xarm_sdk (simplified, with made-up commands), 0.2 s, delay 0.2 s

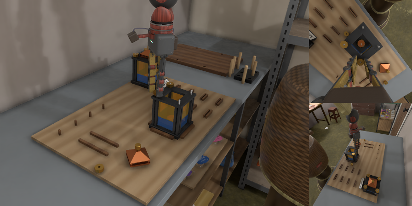R 468 288 160, 0 0 -100, -86 50 0, 23. Camera -21 871 546, 56 -66 -50, -74 -67 5
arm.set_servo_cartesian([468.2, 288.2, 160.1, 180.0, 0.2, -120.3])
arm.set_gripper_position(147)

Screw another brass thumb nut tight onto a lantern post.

arm.set_servo_cartesian([468.4, 288.2, 159.5, 179.9, 0.1, -133.4])
arm.set_gripper_position(212)
